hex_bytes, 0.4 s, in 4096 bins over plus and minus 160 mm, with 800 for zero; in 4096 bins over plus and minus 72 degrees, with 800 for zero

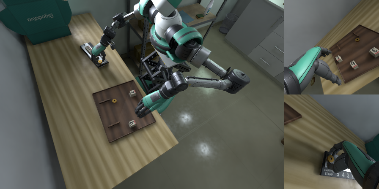R -236 741 687, 1 100 -1, -89 0 -45, 26, tips 13 26 124, 24 67 125, 6 66 124, -9 40 60, -21 40 55. L 84 611 280, 0 100 1, 92 0 40, 96, tips 15 12 123, 21 -106 124, 4 -106 125, -13 -107 122, -28 -104 102. Base. Camera 786, 8 86 50, 100 -9 0

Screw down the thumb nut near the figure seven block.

8067FA803807805563B748017F380180080F80180080080080080080D7FE80080C800800800800800800000800800800800800800800800800800800800800800800800800800
